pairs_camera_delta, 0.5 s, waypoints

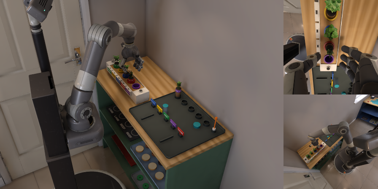R -70 -175 2022, 4 76 65, 87 -35 35, 62, tips 0 -44 176, 30 41 178, 0 42 178, -30 42 178. Base. Camera 1309, 0 -78 -62

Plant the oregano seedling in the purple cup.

position x=+89 y=+4 z=-27 rotation rx=-0.3 ry=-0.1 rz=+0.1 grip=+1 thumb thumb_x=+0 thumb_y=+0 thumb_z=+0 index index_x=+0 index_y=+0 index_z=+0 middle middle_x=+0 middle_y=+0 middle_z=+0 ring ring_x=+0 ring_y=-1 ring_z=+0 | base forward=+0 left=+0 turn_left=+0.0
